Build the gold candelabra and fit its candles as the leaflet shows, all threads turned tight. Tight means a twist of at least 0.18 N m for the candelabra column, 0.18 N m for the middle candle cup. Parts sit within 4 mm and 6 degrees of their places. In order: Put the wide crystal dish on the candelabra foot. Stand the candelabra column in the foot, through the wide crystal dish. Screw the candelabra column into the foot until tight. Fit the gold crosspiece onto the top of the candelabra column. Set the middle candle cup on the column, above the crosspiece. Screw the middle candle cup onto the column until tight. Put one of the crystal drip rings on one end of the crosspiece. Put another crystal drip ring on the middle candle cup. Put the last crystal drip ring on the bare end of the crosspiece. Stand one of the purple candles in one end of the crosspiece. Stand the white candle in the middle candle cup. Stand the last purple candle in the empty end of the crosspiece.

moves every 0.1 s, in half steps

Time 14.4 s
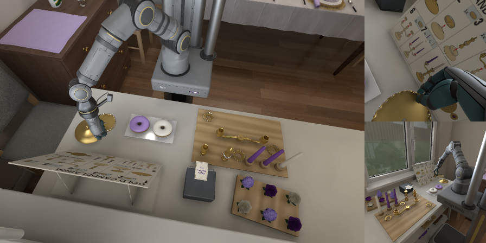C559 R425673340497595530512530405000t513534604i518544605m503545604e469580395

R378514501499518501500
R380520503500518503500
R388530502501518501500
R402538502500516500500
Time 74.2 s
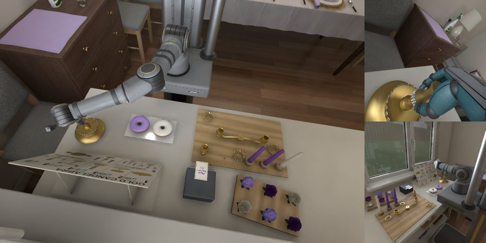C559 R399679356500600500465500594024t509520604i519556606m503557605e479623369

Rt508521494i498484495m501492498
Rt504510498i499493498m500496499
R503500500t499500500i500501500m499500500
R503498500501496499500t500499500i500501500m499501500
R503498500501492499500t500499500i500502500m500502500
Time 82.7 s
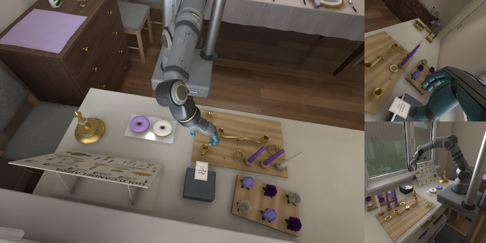C559 R527637318499600500596501471046t512510604i518568605m503569606e512570398

R579538536499434499500
R579540538501434499500e529524475
R581542540501434499500e535528475
R579546541500432500500
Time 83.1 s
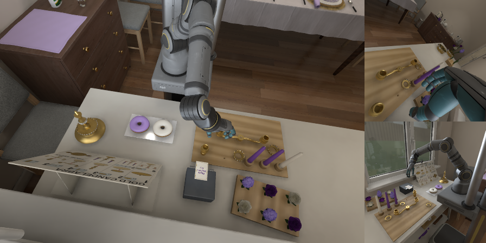C559 R542645325500600500599500515046t512510604i518568605m503569606e517574393

R579550544500432500500
R578552545500432500500
R578556545500434500500
R579558547500434500500
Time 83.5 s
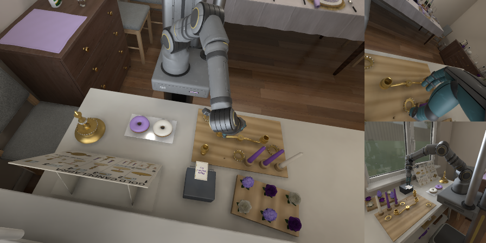C559 R557655333500600499583501556046t512510604i518568605m503569606e524580389

R579564550501434499500
R579570550501432499500
R575578548500434500500
R571584547500436500500e559574490
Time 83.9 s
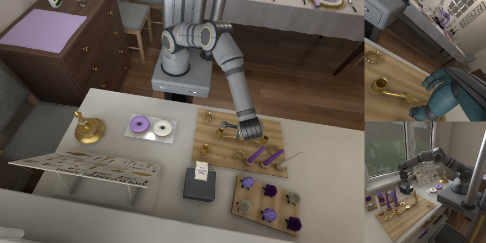C559 R573669343500600500551500586046t512510604i518568605m503569606e533591385

R561586540500442500500
R546586532500448500500
R529576522499458499500
R516564512499470499500
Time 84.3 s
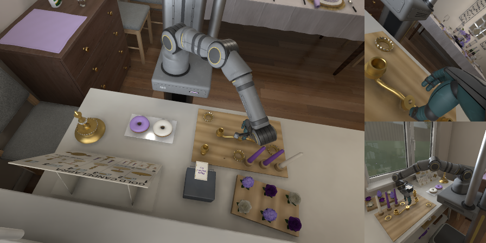C559 R581685348500600500521500598046t512510604i518568605m503569606e541605384

R506544505499484499500
R500522500500492500500
hold
hold
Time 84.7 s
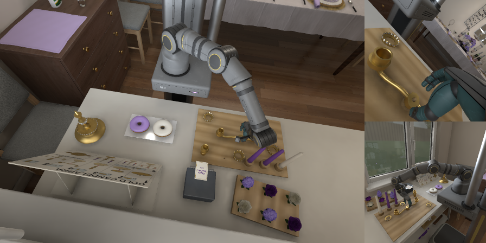C559 R582689349500600500515500599046t512510604i518568605m503569606e543611383

hold
hold
hold
R497498500
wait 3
R497516500t500503500i499498500m500499500
R497534500t501509499i499495499m500497499
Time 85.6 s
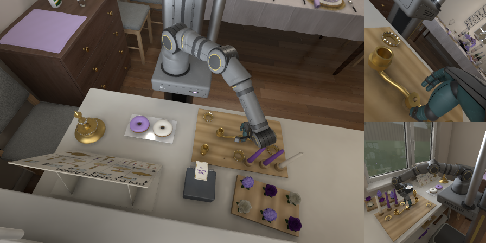C559 R582691349500600500515500599044t512511604i518567605m503568606e542611383

R499540499t500503500i500498500m500498500
R499534499t501509499i500494499m500496499
R499520499t500497500i500501500m500499500
R497508500
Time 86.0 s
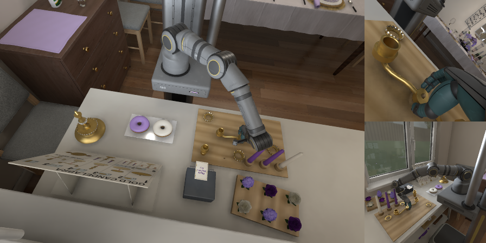C559 R582696348500600500515500599035t513516604i518564605m503565605e542616382

Ri500503501
Rt500498501
Rm500501500
Rt500505500i500495500m500495500
hold
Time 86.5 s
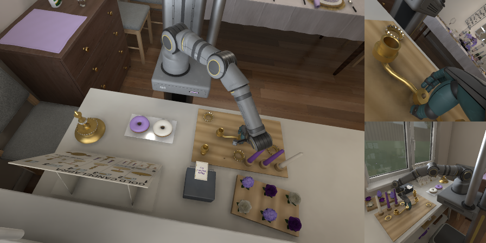C559 R581696348500600500515500599036t513515604i518564606m503564605e542616382

Rt500505500i500494500
Rt500504500i500494500m500495500
Rt500503500i500494500m500495500
Rt500504500i500494500
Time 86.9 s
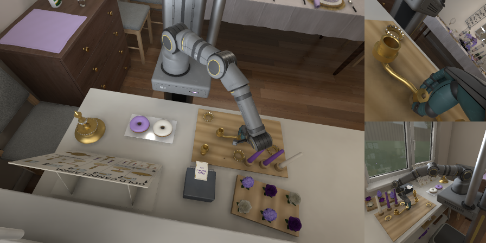C559 R581696349500600500515500599026t513519604i518557606m503558605e542616382

Rt500504500m500495500
Rt499500500i500498499m501500500
Rt500505499i500495498m500499499
Rt501511497i500492497m500497498
Rt501515496i500490497m500495498
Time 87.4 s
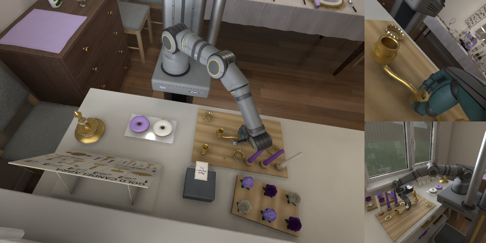C559 R581697348500600500515500599023t513520604i518555605m503556605e542616382

hold
R499490501i499490498
R499474501
R500460500500502500500m500495499
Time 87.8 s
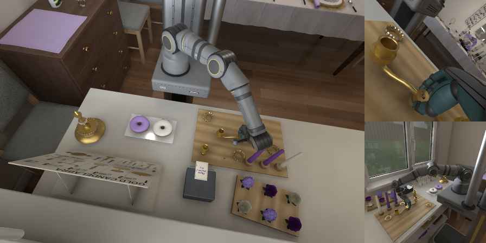C559 R581695349500600500515500599022t513521604i518555605m503556605e542615382

R499452499500504500500
R491442497500510500500
R479432496500520500500e490438510
R462422491500528500500e479422516
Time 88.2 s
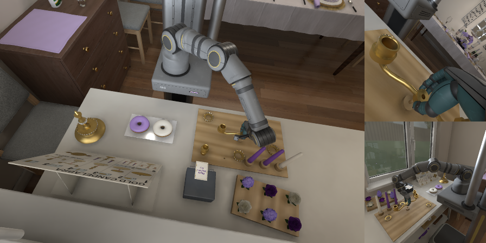C559 R580685348500600500522500598021t513521604i518555606m503556605e541606383

R442418489501536499500e467414518
R423418486501540499500
R412426486500542500500
R409434486500544500500
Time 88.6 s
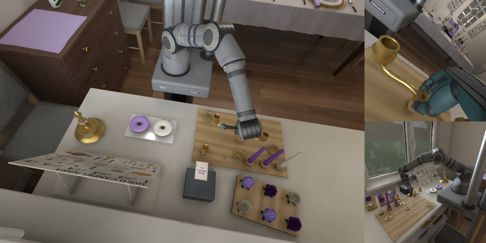C559 R567670346501600500545500589021t513521604i518555606m503556605e533589387

R406444486501544501500
R406450486501544501500
R406454489501542501500
R408456490500542500500e461460524
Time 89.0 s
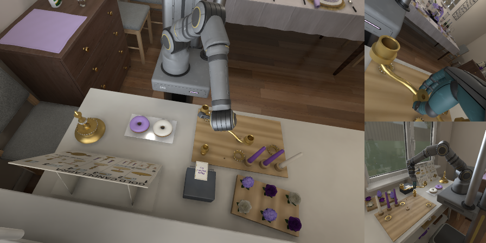C559 R550661343500600500569500572021t513521604i518555606m503556605e523579391

R408460490500542500500
R408464490500544500500t502514496
R408466493500544500500
R408468493500542500500
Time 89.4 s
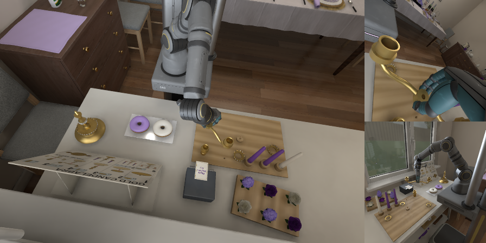C559 R533654342500600500587500550021t513521604i518555606m503556605e516572396

R409468495501542501500
R411470493501544501500
R412472494500544500500
R411474496500542500500
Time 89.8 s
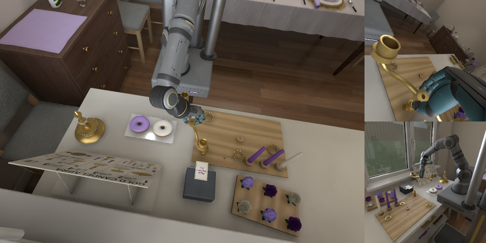C559 R516649341500600500597500523021t513521604i518555606m503556605e509568400

R411476499500542500500
R411476499500542500500e482490513
R411478499500544500500
R414480499500544500500
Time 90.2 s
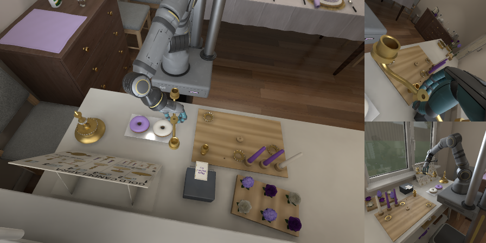C559 R499645340500600500600500495021t513521604i518555606m503556605e505566402

R412480500501544501500
R409480500501544501500
R409482500500542500500
R411484502500542500500
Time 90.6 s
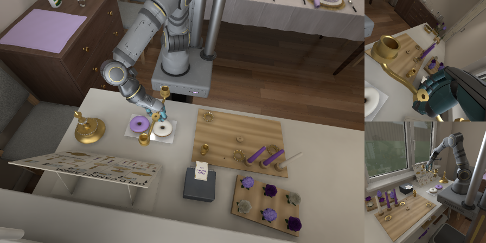C559 R483641340500600500594500467021t513521604i518555606m503556605e501565404

R411484504499544501500
R411486504499544501500
R410486506500544500500
R408490504500542500500e485510484
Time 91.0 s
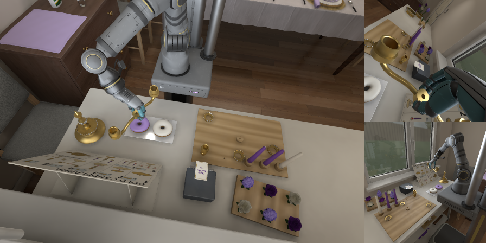C559 R466639341500600500581500442021t513521604i518555606m503556605e497566403

R407490506500544500500e485510481
R407492509501544501500e482512481
R406494510501544501500
R406496510499542501500
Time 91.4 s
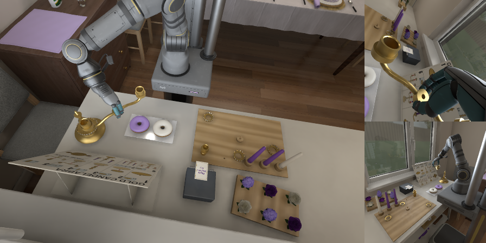C559 R448638343500600500561500421021t513521604i518555606m503556605e494568400

R404498512499542501500
R403502516500544500500
R403506519500544500500
R400510522500544500500e465524476
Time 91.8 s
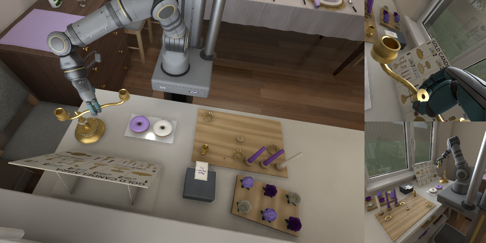C559 R430638346501600500536500407021t513521604i518555606m503556605e487571396

R399514523499544501500e464528474
R399524526500544503500
R402534532500542503500
R412546533500540500500
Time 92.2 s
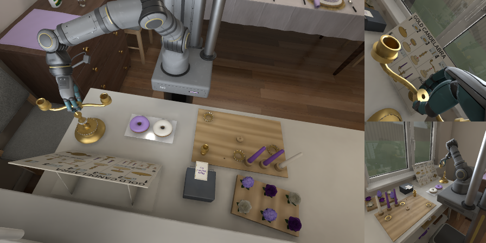C559 R411643351500600500509500400021t513521604i518555606m503556605e480577392

R427556531500538500500
R450560524500530500500
R474558516500522503500
R490542507500512503500
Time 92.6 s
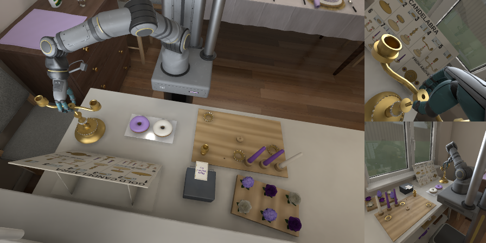C559 R400654356500600500488500401021t513521604i518555606m503556605e473582390

R499522501
R501504499500502500500
hold
hold
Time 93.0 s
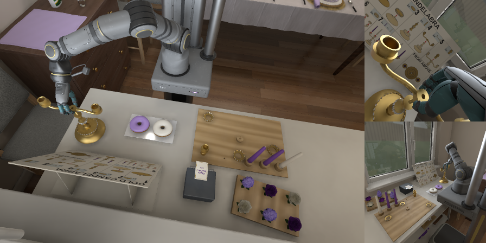C559 R400657356500600500485500401021t513521604i518555606m503556605e473582389

R500498500
hold
R500500500
R501502501500500503500
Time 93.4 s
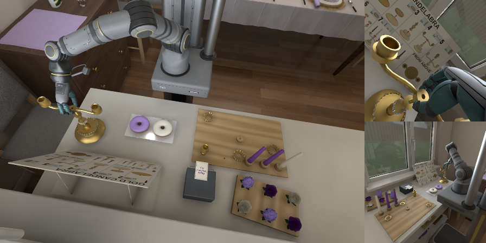C559 R400657356500600500485500401021t513521604i518555606m503556605e473582389

R501504501499502504500
R503504500497504506500
R501504499
Re504502496
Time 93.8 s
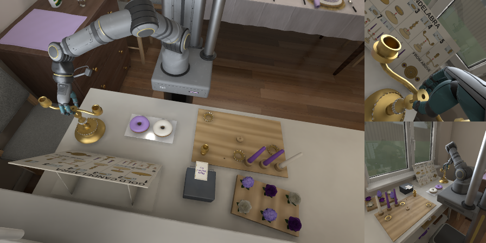C559 R400658356497600499484498401021t513521604i518555606m503556605e474582389

R500504500
R500506500
R500508500
R500506500
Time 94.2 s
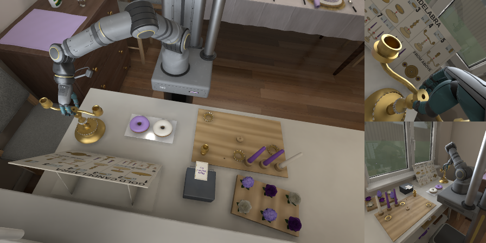C559 R400660356497600499484498401021t513521604i518555606m503556605e474582389

R500504500
hold
hold
hold
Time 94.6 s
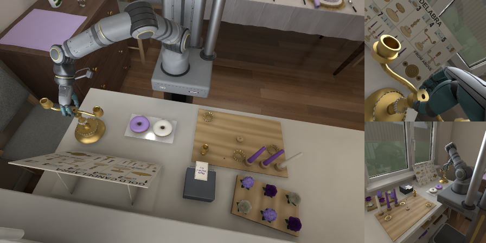C559 R400660356497600499484498401021t513521604i518555606m503556605e474583388

hold
Rt501513497i499490496m501494497
R503498500
hold
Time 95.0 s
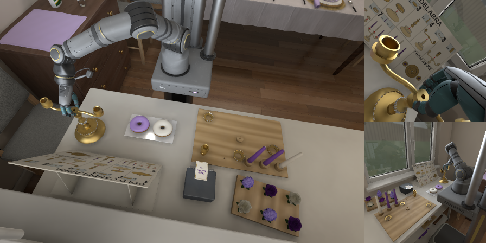C559 R400660356497600499484498401021t513521604i517554605m503555605e474583389

hold
Ri500491498m500496499
hold
hold
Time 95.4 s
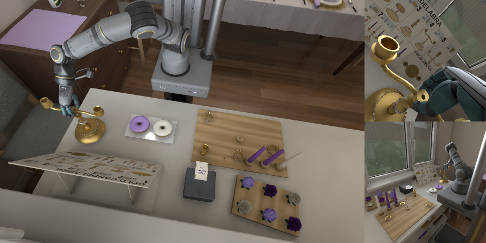C559 R400660356497600499484498401022t513521604i518554605m503555605e474583389

R500504500
R500510500
R500516500
R500516500
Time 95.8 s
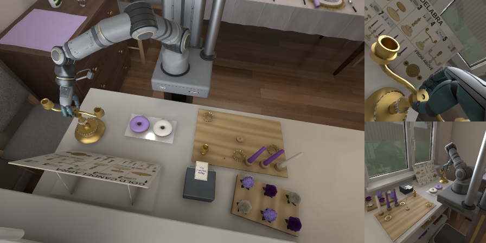C559 R400662356497600499484498401022t513521604i518554606m503556605e474583388

R500516500
R500514500
R501508499
hold
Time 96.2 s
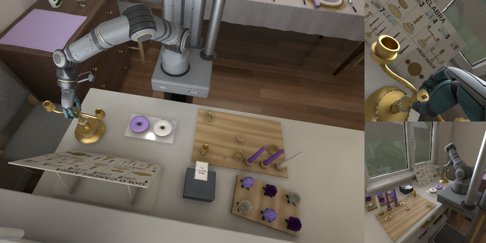C559 R400665356497600499484498401022t513521604i518554606m503556605e473584388

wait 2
R500500500t501511498i500493498m500496499
Rt500504499i500498499m500499499
Rt500499500i500501500m500501500
Rt500499500i500501500
Rt500498500i500502500m500502500
R500496500t500498500i500502500m500503500
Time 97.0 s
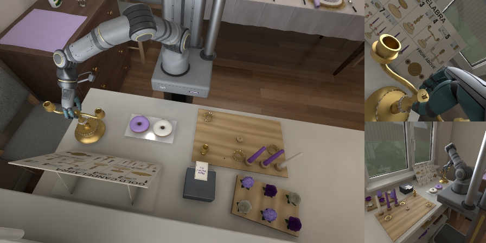C559 R400665356497600499484498401025t513519604i518556606m503557605e473584388

R500478500t500494500i500507500m500506500
R503456500500496500500t500491500i500511500m500509500
R513436495500488500500t500494500m500508500e520478511
R528428488500480500500
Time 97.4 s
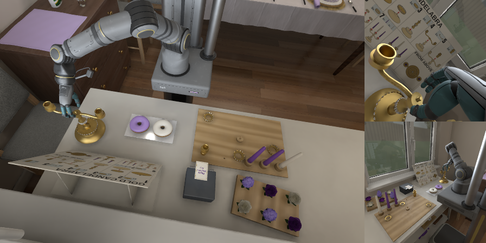C559 R401658356497600499487498401041t513512604i518566606m503566605e475582389

R557432474500470500500
R585440462500464500500
R609458454500460500500
R623476451500458497500e559466519
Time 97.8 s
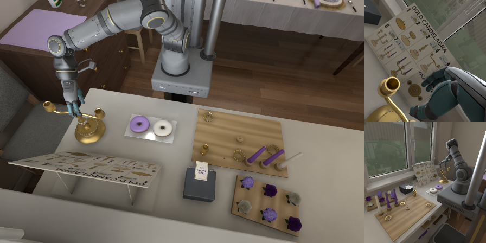C559 R415647350497600498508498400044t512511604i518568606m503568605e483575393

R631494450500460497500e557472518
R636504454503462497500e554474521
R637512459501464499500e549476527
R636518463501468499500e545478528
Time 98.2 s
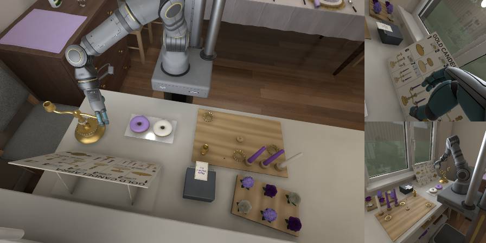C559 R440647341498600498533499406044t513511604i518568606m503568605e494569397

R636524466501472499500
R636528469501476499500
R635530473501482499500
R636532477501486499500
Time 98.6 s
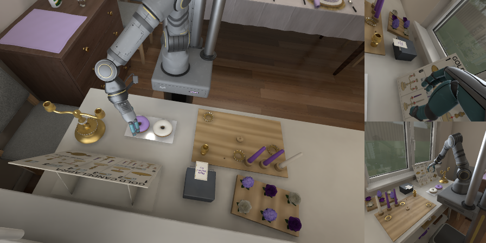C559 R466652335499600498548499412044t512511604i518568606m503568605e501566403

R635536481
R635538484501496499500
R635538487e532498513
R635540490500504500500
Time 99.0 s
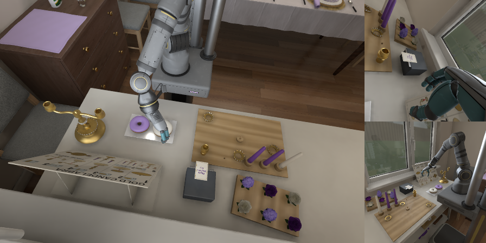C559 R492659332499600499551500414044t513511604i518568606m503568605e506564407

R636542493500510500500
R634542497500512497500
R630542498500514497500
R620544500500516500500
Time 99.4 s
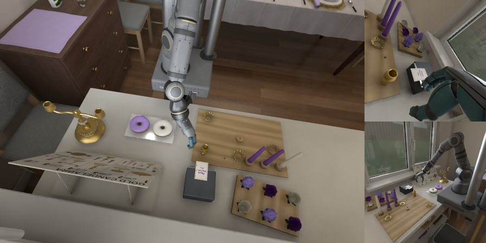C559 R518667330500600499545500411044t513511604i518568606m503568605e512565407

R605544499500516500500e555520488
R586544501501514499500e559524487
R557544501501512499500
R531540499500508500500
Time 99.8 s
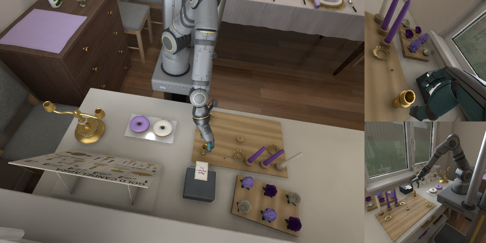C559 R535676331500600501536501407044t513511604i518568606m503568605e523569405

R511526497
R503510497499502499500
hold
hold
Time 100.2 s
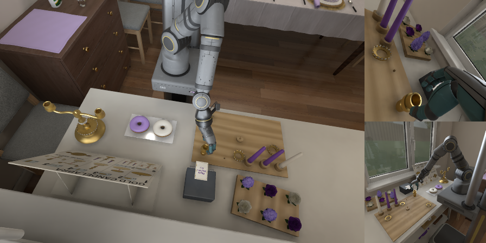C559 R537680330500600500534500406044t513511604i518568606m503568605e527572403

hold
hold
R497500500
R496500499
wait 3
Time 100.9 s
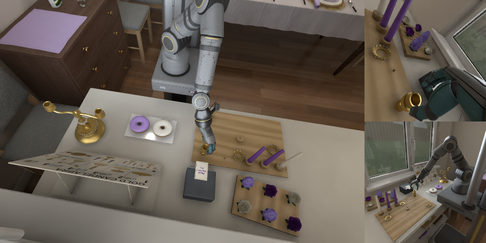C559 R537680330500600500534500406044t513511604i518568606m503568605e527572403

R499516501t500502500i500497500m500498500
R497532500t500506500m500499500
R497538500t500502500i500498500m500498500
R496532499t500505500i500497500
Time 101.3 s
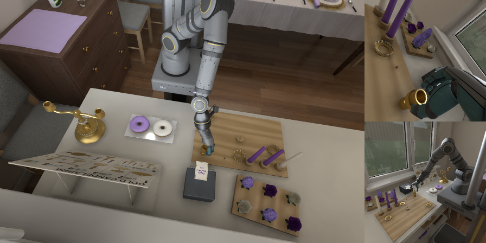C559 R537685331500600500534500406039t513515604i518565606m503566605e531575401

R497518500t500499500i500499500
hold
Ri500501500
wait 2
Rt500505500i500494500m500495500
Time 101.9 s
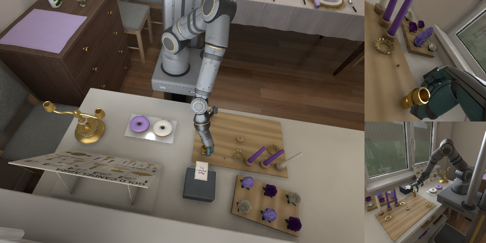C559 R536687331500600500534500406039t512514604i518565606m503565605e533577400

hold
Ri500494500m500495500
Rt500504500i500494500m500495500
Rt500504500i500494500m500495500
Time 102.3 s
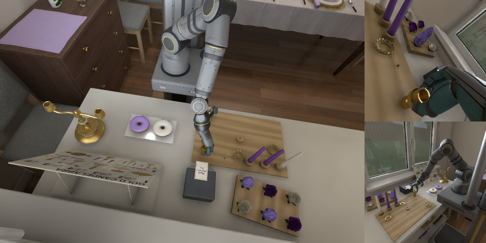C559 R536687331500600500534500406027t513519605i518558606m503559605e533577400

Rt500504500i500493500m500495500
Rt500499500i500499499m500495500
Rt500504499i499495498m500499499
Rt501510498i499492498m500498499
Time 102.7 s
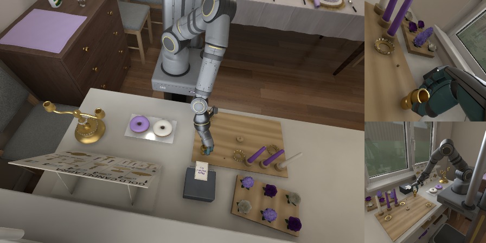C559 R536687331500600500534500406024t512519605i518555605m503556605e533577400

Rt502517496i499490498m501498499
R499492499t502517496i500489497m501496499
R500478500i500488497
R499462499i499488496m500495498
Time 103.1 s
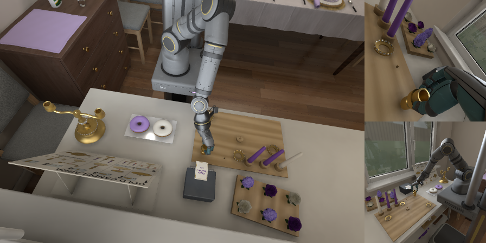C559 R537685331500600500534500406022t513521605i519555606m504557605e532576401

R496448499500498500500
R489434498500496500500
R476420494500492500500
R453414489499490499500
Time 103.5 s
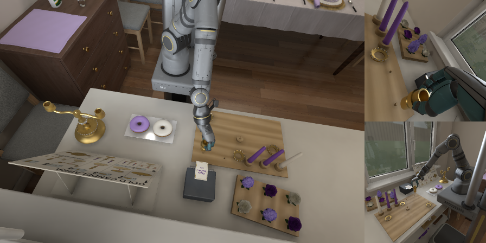C559 R534672330500600500537500407022t513520605i518555606m503556605e521568405

R427418481500490500500
R406432481501490501500
R392446481501490501500
R385456483500490500500
